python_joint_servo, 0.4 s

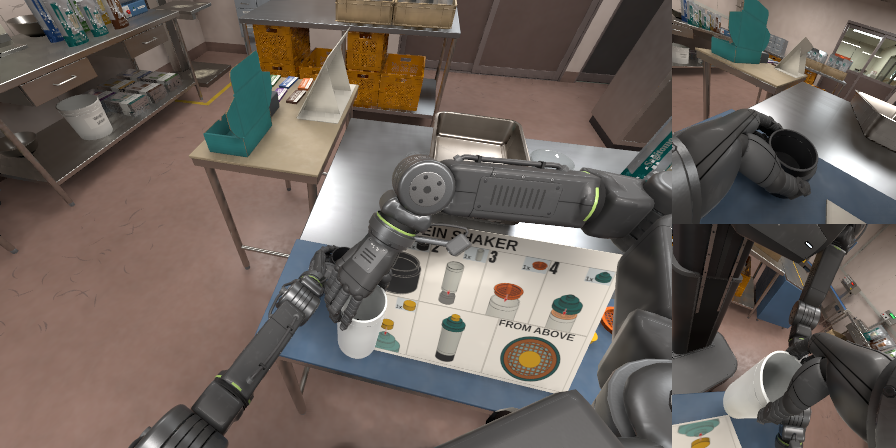R joints 73 64 -77 131 111 -68 -51, 323 -137 245, 0 0 -100, -38 93 0, 73, tips 13 -2 105, 18 84 106, 3 82 105, -11 78 103, -23 80 89. L joints 27 -7 -50 57 -8 -15 97, 550 -186 35, 15 -85 -50, -99 -17 0, 66, tips 14 0 105, 18 -78 106, 4 -79 105, -10 -77 102, -23 -76 91. Torso joints 792. Base. Camera 128 -27 661, 64 -22 -73, -32 -95 0
right.servo_j([1.278, 1.121, -1.352, 2.289, 1.931, -1.184, -0.893])
right.gripper.move(0.073)
right.move_thumb(0.013, -0.002, 0.105)
right.move_index(0.018, 0.084, 0.106)
right.move_middle(0.003, 0.082, 0.105)
right.move_ring(-0.011, 0.078, 0.103)
right.move_little(-0.023, 0.080, 0.089)
left.servo_j([0.469, -0.122, -0.878, 0.992, -0.142, -0.260, 1.700])
left.gripper.move(0.066)
left.move_thumb(0.014, 0.000, 0.105)
left.move_index(0.018, -0.078, 0.106)
left.move_middle(0.004, -0.079, 0.105)
left.move_ring(-0.010, -0.077, 0.102)
left.move_little(-0.023, -0.076, 0.091)
torso.move(0.792)
base.move(0.000, 0.000, 0.000)

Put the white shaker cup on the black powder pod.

right.gripper.move(0.058)
right.move_thumb(0.013, 0.017, 0.106)
right.move_index(0.017, 0.076, 0.107)
right.move_middle(0.003, 0.074, 0.105)
right.move_ring(-0.011, 0.077, 0.103)
left.servo_j([0.487, -0.094, -0.928, 1.028, -0.165, -0.291, 1.781])
left.gripper.move(0.050)
left.move_thumb(0.014, -0.038, 0.099)
left.move_index(0.017, -0.058, 0.105)
left.move_middle(0.004, -0.068, 0.104)
left.move_ring(-0.010, -0.072, 0.102)
